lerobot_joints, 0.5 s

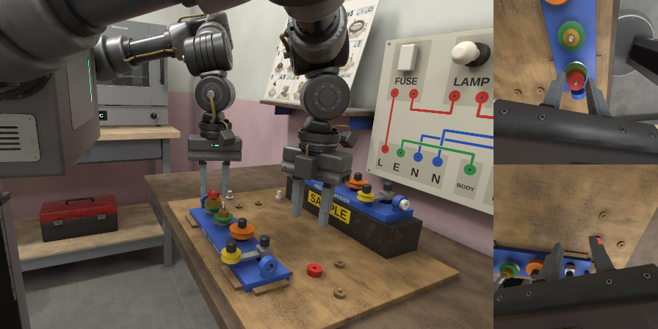R joints 110 30 -118 101 -70 14 -53, 535 -248 95, 0 0 -100, 54 -84 0, 42. L joints 106 -12 -103 101 -71 12 104, 392 -74 87, 0 0 -100, -99 16 0, 33. Torso joints 718. Camera 271 -692 316, 29 92 -26, 96 -29 5
{"right_j1.pos": 110.3, "right_j2.pos": 30.4, "right_j3.pos": -117.5, "right_j4.pos": 101.4, "right_j5.pos": -70.0, "right_j6.pos": 13.9, "right_j7.pos": -53.3, "right_grip.pos": 38, "left_j1.pos": 106.2, "left_j2.pos": -11.8, "left_j3.pos": -103.1, "left_j4.pos": 101.4, "left_j5.pos": -70.6, "left_j6.pos": 12.5, "left_j7.pos": 104.5, "left_grip.pos": 30, "t1.pos": 718.4}

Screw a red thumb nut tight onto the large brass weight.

{"right_j1.pos": 110.4, "right_j2.pos": 30.5, "right_j3.pos": -117.6, "right_j4.pos": 101.3, "right_j5.pos": -70.0, "right_j6.pos": 13.9, "right_j7.pos": -53.4, "right_grip.pos": 38, "left_j1.pos": 110.6, "left_j2.pos": -13.0, "left_j3.pos": -108.2, "left_j4.pos": 102.2, "left_j5.pos": -63.4, "left_j6.pos": 15.1, "left_j7.pos": 88.0, "left_grip.pos": 0, "t1.pos": 718.1}
